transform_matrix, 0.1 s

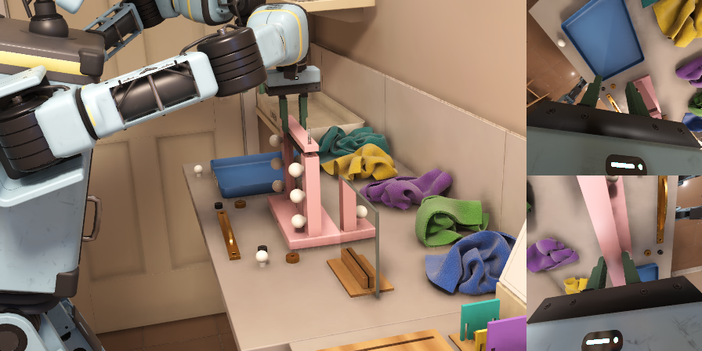R 518 16 215, 0 0 -100, -100 4 0, 27. L 481 259 254, 1 0 -100, 74 -68 1, 43. Base. Camera 186 -1296 586, 18 92 -33, 97 -21 -6
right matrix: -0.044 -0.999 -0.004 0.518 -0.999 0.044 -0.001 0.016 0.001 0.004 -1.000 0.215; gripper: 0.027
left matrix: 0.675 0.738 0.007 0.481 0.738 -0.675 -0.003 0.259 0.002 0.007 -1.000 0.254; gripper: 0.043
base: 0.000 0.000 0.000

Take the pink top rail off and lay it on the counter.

right matrix: -0.044 -0.999 -0.004 0.518 -0.999 0.044 -0.002 0.016 0.002 0.004 -1.000 0.241; gripper: 0.000
